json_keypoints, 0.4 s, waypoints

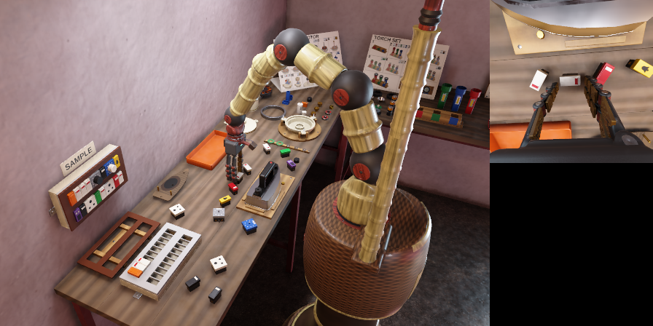R 577 -172 45, 0 0 -100, 3 100 0, 58. Base. Camera -47 1026 1122, 35 -72 -61, -90 -44 0
{"arm": {"points": [577.0, -172.2, 164.7, 575.9, -211.0, 44.7, 578.3, -133.2, 44.7]}, "base": [0.0, 0.0, 0.000]}

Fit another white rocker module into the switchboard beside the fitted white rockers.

{"arm": {"points": [576.5, -172.0, 165.1, 575.9, -198.3, 45.1, 577.4, -145.5, 45.1]}, "base": [-0.1, 0.0, 0.000]}
